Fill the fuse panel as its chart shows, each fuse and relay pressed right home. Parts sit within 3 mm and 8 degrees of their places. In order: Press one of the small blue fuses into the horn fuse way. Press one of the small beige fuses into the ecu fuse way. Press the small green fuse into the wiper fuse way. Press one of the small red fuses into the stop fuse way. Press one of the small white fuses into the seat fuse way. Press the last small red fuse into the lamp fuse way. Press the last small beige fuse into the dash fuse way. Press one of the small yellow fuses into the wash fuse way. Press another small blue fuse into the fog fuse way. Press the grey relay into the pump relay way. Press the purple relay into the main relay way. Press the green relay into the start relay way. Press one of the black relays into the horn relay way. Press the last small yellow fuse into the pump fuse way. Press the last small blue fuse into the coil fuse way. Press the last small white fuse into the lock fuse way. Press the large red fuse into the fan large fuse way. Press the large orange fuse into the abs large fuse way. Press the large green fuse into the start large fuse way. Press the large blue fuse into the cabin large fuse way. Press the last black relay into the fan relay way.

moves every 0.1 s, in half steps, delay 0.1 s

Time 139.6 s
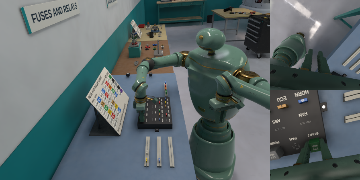C528 R494678483500600500490500400027e508619554 L588655438500600500403500475015e650621407

hold
hold
hold
R502496501500500500514
R502498501500500500511
hold
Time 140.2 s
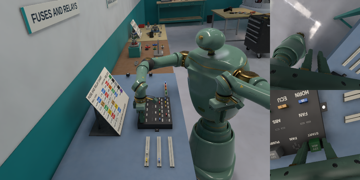C528 R494677483500600500490500400038e509618554 L588654438500600500403500475015e650621407

R500498500
R500478500
R500458504
R498450523500496500500
R493456547500490500510
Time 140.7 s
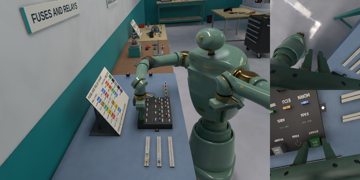C528 R494672484501600500491500400038e509616554 L588654438500600500403500475015e650621407

R487474574500484500500
R485492599501480498500
R483502609501478498500
R482502611500478500500
R482502611500478500500
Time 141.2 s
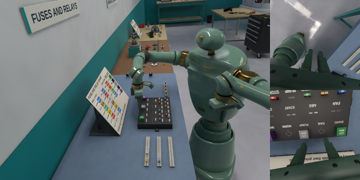C528 R490667507500600499507499400048e503611576 L588654438500600500403500475015e650621407

R482502611503478499500
R482502611503478499500
R482502611503476499500
R482502611503476499500
R483502609500478500500
